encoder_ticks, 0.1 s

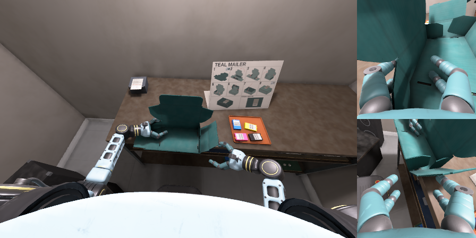R joints -37 1 16 128 62 -75 -9, 315 -171 869, 43 67 -60, 90 -30 31, 74, tips 19 -44 131, 19 46 131, -19 44 131, -19 -44 131. L joints 1 15 -3 76 94 -67 -21, 466 116 837, 34 -90 -26, -93 -29 -22, 54, tips 19 35 131, 19 -35 131, -19 -35 131, -19 35 131. Torso joints 765. Base. Head 4 56. Camera 117 4 1454, 56 3 -83, 6 -100 0
1623,2059,2235,3502,2749,1195,1947,74,19,-44,131,19,46,131,-19,44,131,-19,-44,131,2059,2216,2013,2915,3117,1280,1808,54,19,35,131,19,-35,131,-19,-35,131,-19,35,131,765,0,0,2048,2088,2688

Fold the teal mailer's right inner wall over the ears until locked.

1582,2018,2114,3585,2542,1287,1903,76,19,-46,131,19,46,131,-19,46,131,-19,-47,131,2056,2206,2013,2901,3111,1294,1778,51,19,35,131,19,-32,131,-19,-35,132,-19,51,131,765,0,0,2048,2088,2688
